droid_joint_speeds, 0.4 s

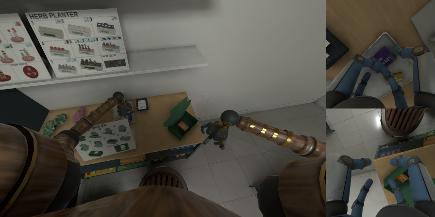R joints 80 73 -119 137 57 -84 18, 408 -301 212, 0 0 -100, 71 71 0, 80, tips 0 -50 179, 50 0 179, 0 50 179, -50 0 179. L joints 67 48 -95 84 48 -82 44, 639 403 37, 0 0 -100, -92 -39 0, 104, tips 0 62 179, 8 0 164, 0 -62 179, -7 0 163. Torso joints 613. Base. Head 5 55. Camera 108 6 966, 57 5 -82, 9 -100 0

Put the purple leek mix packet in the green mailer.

[0.00, 0.00, 0.00, 0.00, 0.00, 0.00, 0.00, 0.59, 0.000, 0.000, 0.000, 0.000, 0.000, 0.000, 0.000, 0.000, 0.000, 0.000, 0.000, 0.000, -0.02, 0.00, -0.04, -0.07, 0.01, 0.07, 0.00, 0.47, 0.000, 0.000, 0.000, 0.000, 0.000, 0.000, 0.000, 0.000, 0.000, 0.000, 0.000, 0.000, -0.002, 0.000, 0.000, 0.000, 0.00, 0.00]
